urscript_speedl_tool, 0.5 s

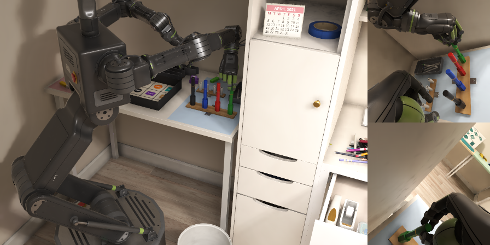R 199 866 1595, 0 100 0, -16 0 -99, 6, tips 15 36 123, 24 58 124, 6 56 125, -10 43 56, -22 42 51. L 3 813 1694, 0 100 -1, -99 0 -17, 8, tips 15 -30 125, 15 -64 126, 6 -43 74, -10 -40 66, -22 -40 59. Base. Camera 1006, 0 55 84, 100 0 0

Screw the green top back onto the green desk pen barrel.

speedl(in_tool([0.001, 0.001, 0.000, 0.00, 0.00, 0.00]), a=5) # right
rq_move(255) # right
set_thumb([0.000, 0.000, 0.000]) # right
set_index([0.000, 0.000, 0.000]) # right
set_middle([0.000, 0.000, 0.000]) # right
set_ring([0.000, 0.000, 0.000]) # right
set_little([0.000, 0.000, 0.000]) # right
speedl(in_tool([0.000, 0.000, 0.000, 0.00, 0.00, 0.00]), a=5) # left
rq_move(234) # left
set_thumb([0.000, 0.000, 0.000]) # left
set_index([0.000, 0.000, 0.000]) # left
set_middle([0.000, 0.000, 0.000]) # left
set_ring([0.000, 0.000, 0.000]) # left
set_little([0.000, 0.000, 0.000]) # left
set_base([0.000, 0.000, 0.000])
